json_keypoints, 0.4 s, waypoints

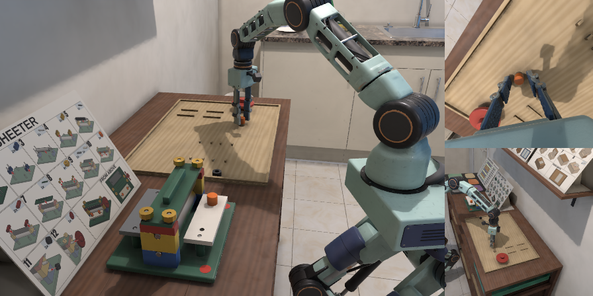R 315 -551 43, 0 -1 -100, 73 69 -1, 42. Base. Camera 503 747 548, -8 -90 -44, -100 9 -1
{"arm": {"points": [315.5, -549.6, 163.1, 292.4, -572.3, 43.5, 337.8, -529.6, 42.9]}, "base": [0.0, 0.0, 0.000]}

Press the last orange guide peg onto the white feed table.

{"arm": {"points": [315.3, -551.1, 163.1, 304.8, -561.5, 43.0, 327.0, -540.9, 43.1]}, "base": [-0.1, -0.5, 0.000]}
